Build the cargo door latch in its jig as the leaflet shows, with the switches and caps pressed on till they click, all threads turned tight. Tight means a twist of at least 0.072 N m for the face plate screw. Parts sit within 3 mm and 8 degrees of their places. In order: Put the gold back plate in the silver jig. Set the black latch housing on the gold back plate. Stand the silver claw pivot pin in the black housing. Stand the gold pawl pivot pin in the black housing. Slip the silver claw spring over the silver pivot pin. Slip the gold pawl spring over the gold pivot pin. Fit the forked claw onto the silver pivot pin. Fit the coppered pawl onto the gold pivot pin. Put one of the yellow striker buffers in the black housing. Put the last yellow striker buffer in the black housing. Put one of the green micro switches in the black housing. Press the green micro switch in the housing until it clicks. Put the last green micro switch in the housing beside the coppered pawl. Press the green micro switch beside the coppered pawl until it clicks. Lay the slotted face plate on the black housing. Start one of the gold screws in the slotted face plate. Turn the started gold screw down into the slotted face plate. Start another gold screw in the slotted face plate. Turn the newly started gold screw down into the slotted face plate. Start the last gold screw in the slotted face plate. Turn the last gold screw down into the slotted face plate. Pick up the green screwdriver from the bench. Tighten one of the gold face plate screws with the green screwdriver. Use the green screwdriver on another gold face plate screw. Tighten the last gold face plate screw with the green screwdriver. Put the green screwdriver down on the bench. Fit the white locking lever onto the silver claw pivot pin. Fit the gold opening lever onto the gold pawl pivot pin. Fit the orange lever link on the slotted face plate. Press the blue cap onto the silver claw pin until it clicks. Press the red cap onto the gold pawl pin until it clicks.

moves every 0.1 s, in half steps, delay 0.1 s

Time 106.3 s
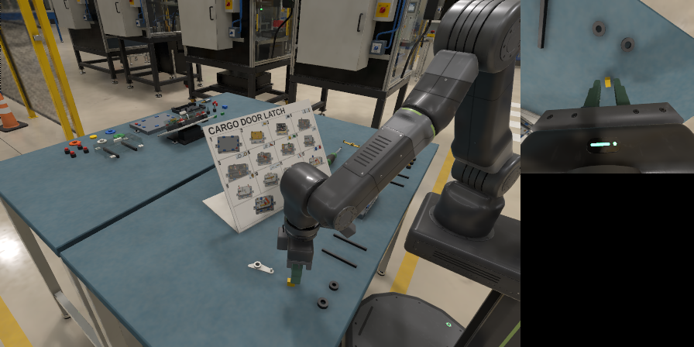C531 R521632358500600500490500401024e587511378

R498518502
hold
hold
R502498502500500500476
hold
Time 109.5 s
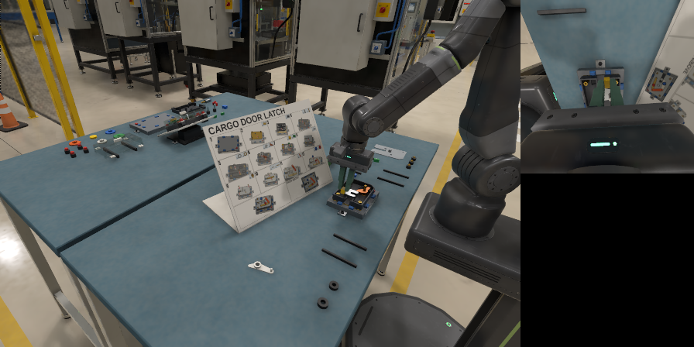C531 R564620429500600500417500556010e618487415

R500506500
hold
hold
hold
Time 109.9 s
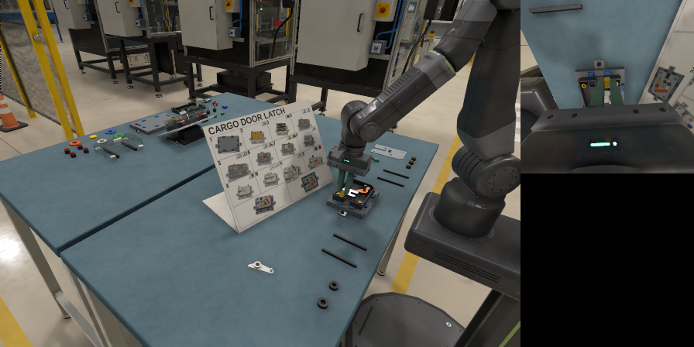C531 R564622430500600500418501557010e615488415

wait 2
R504500502
R505500507
R505502509500502502500
R505502507
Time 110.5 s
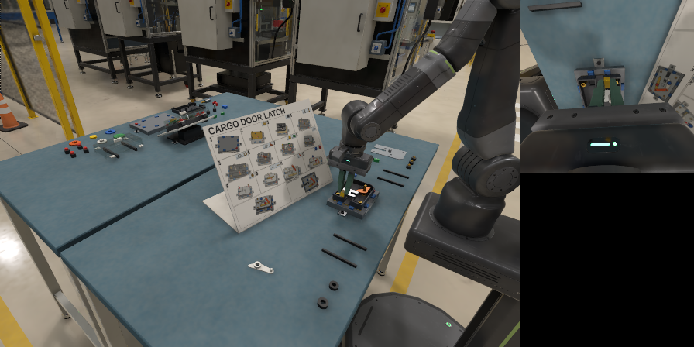C531 R565623431500600500418500558010e616488415

R505502507
R505502509
R505504507500502498500
R504506502
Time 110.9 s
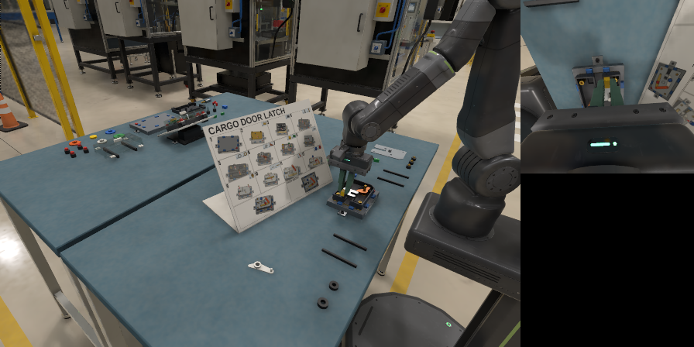C531 R566623432500600500419500558010e615488416

R502508500
R502508500
R502508500
R502508500
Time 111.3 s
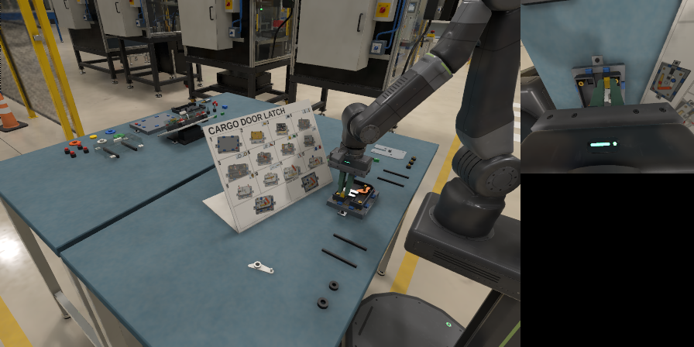C531 R566625432500600500419501559010e614489416

R502508500
R500506502
R500504502
R502502500
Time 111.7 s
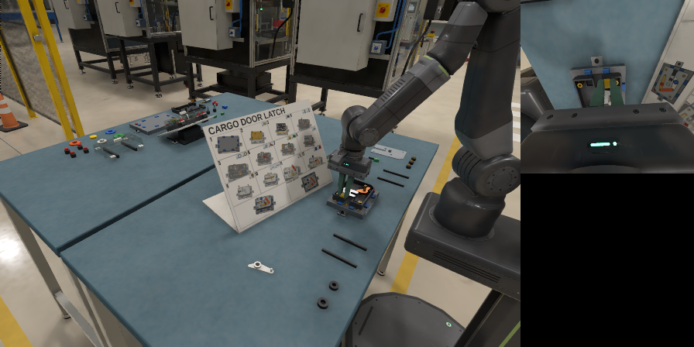C531 R566627432501600500419501559010e611490416

R502500500502500502500
hold
R502500500500500500500
hold
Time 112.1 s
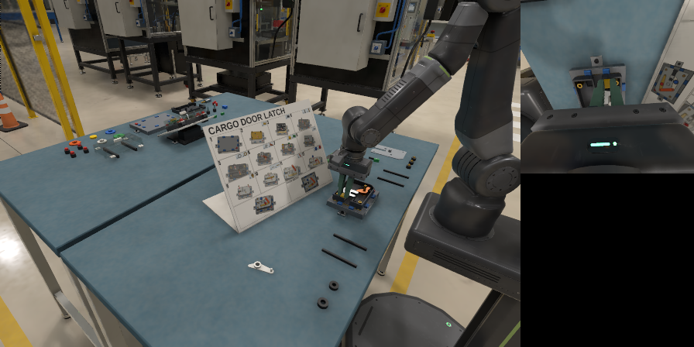C531 R566627432500600500419500559010e612490416

R500500500500500500510
R500498500500500500505
hold
hold
hold
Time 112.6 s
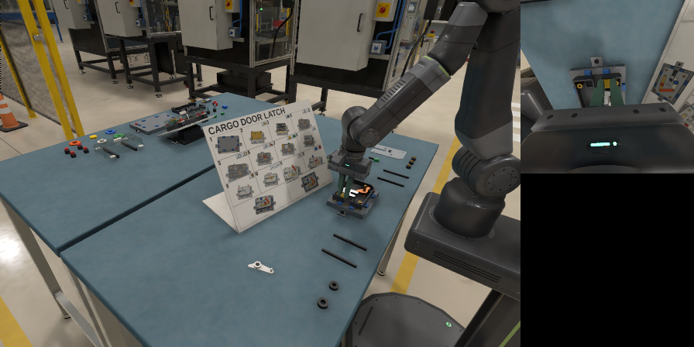C531 R566627432500600500419500559015e612490416

hold
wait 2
R502472500
R503446508
R509448541498500502500
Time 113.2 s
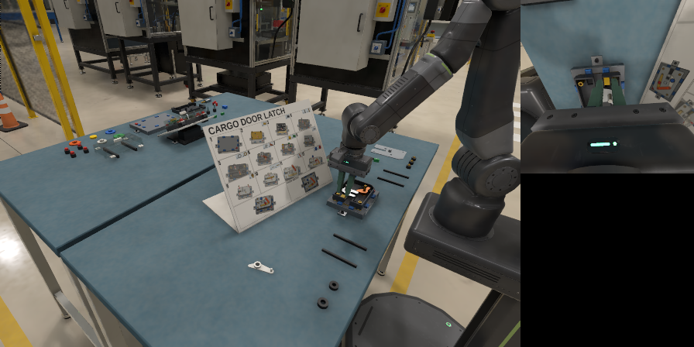C531 R566621433500600500419500559015e618488416

R515464578494500503503
R518480605491500505500
R519494617493500505500
R521500619493500505500
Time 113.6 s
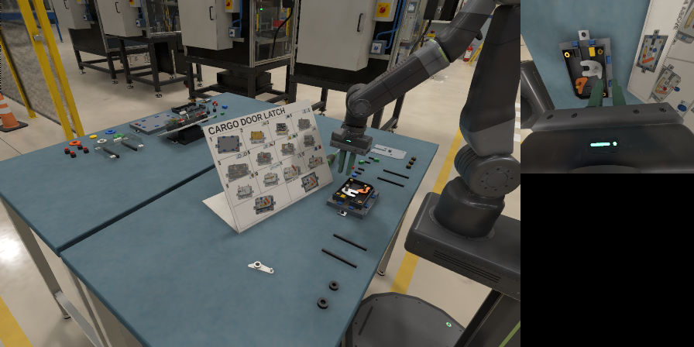C531 R569616454496600494419500559018e622487424

R521500619493500505500
R520500621493500505500
R520502621493500505503
R518502621493500505500
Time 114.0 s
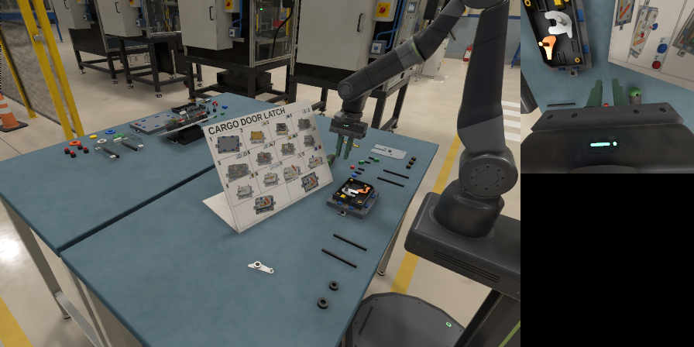C531 R573616480492599488419500559021e618490438

R511500618493500507500
R483498611489500509500
R451498597487500511505
R416500569487500511500
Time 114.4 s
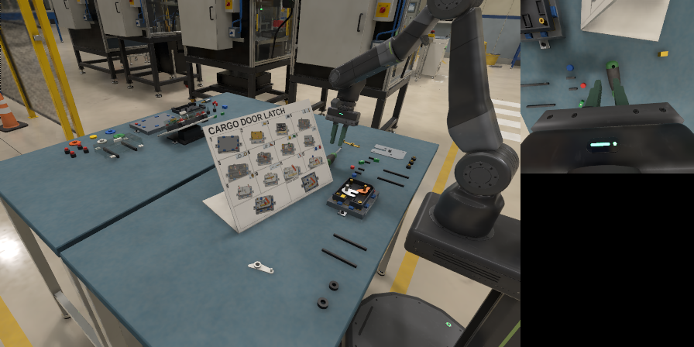C531 R571616502486597481419500559026e615495452

R391500538485500510500
R379498518485500512500
R382504511486500513503
R413530504489500509500
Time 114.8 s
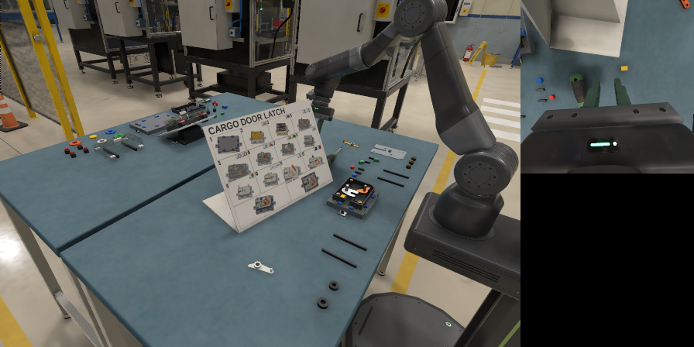C531 R547616511479593470419500558029e603506464

R448556500493502505500
R476556499498502504500
R492540497
R500520496
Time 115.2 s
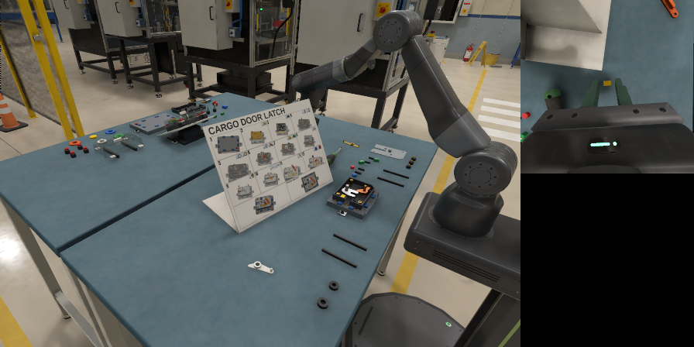C531 R536627511476591465419501558029e594516470

R502506496
hold
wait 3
R500498496
hold
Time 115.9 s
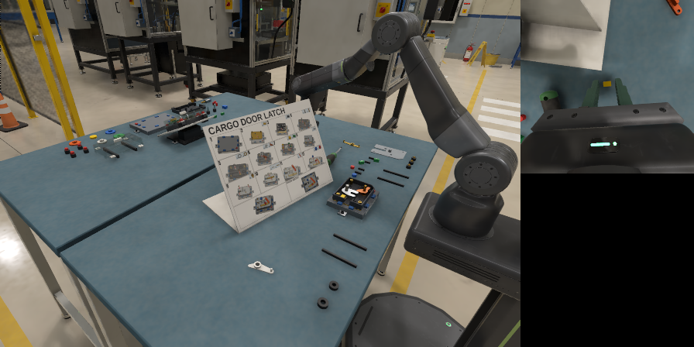C531 R537628511475591466419500559029e593517471

hold
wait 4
R500516496500502500500
R499532494500506500500
R498536496
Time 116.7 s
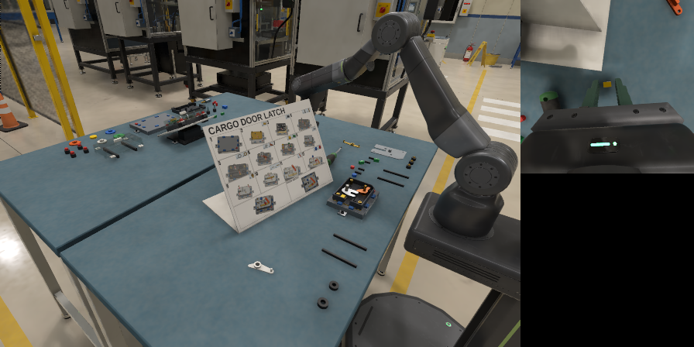C531 R536631511475591466420500560029e592518471

R500526498
R502514498
hold
hold
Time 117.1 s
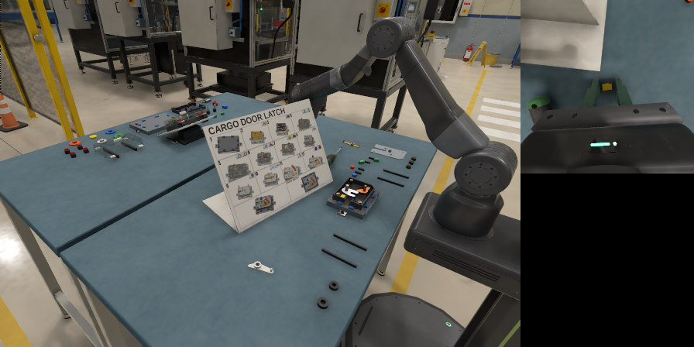C531 R536636510475591466421500561029e591520472

R502498498502500500471
hold
R500498498
hold
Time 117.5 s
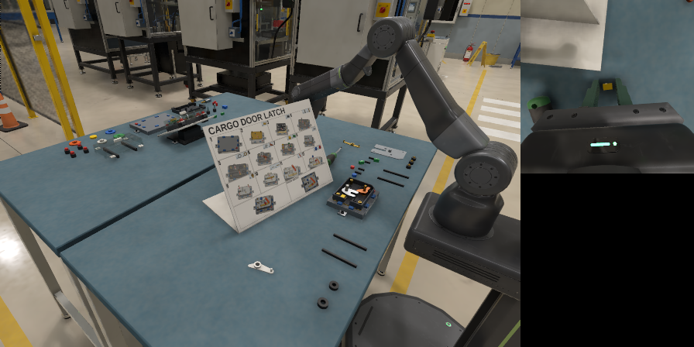C531 R536636510475591467421500561029e591520472

hold
hold
hold
hold
R500474498
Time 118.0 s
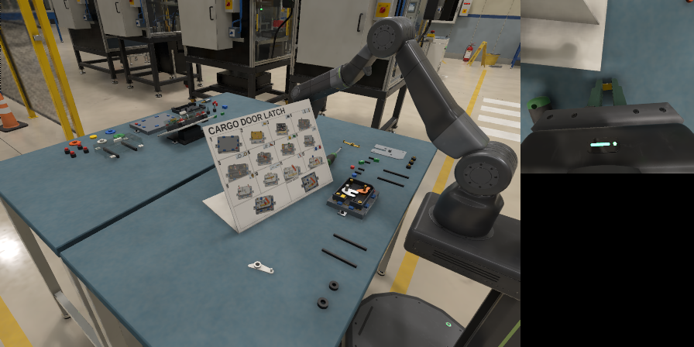C531 R536636510475591467421500561016e591520472

R506448501
R529440513
R555448530
R578472543
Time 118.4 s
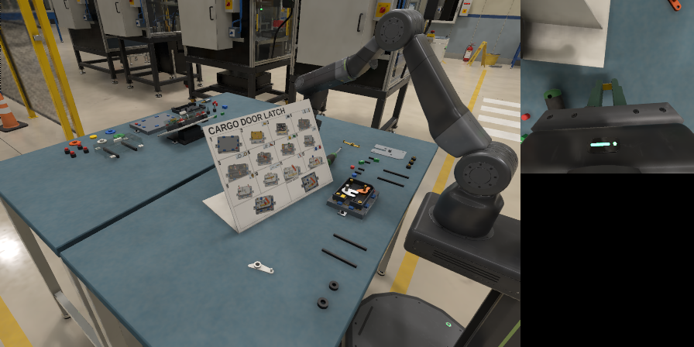C531 R540626512474591467421500561016e595515470

R585500546
R564530536
R538548520
R515548506
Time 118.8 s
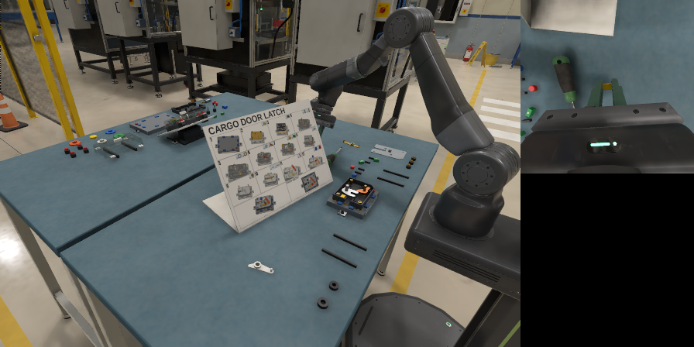C531 R556630522474591466420500561016e602516477

R504534498
R500518498
hold
R502498498
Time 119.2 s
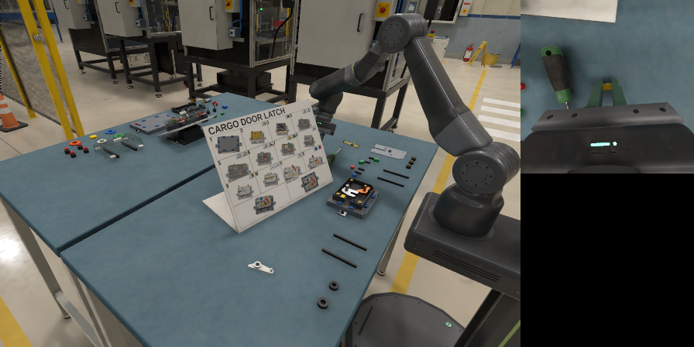C531 R556635522475591467421500561016e601518479

hold
hold
R500500498
R500504498
R500506498
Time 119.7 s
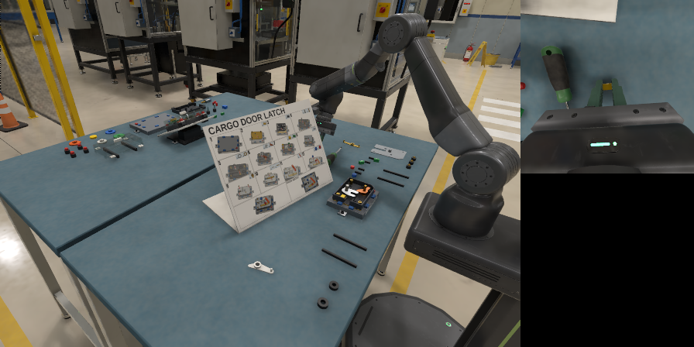C531 R557635522475591467421500561016e601518479

R500506498
hold
hold
R500500498500500500513
hold
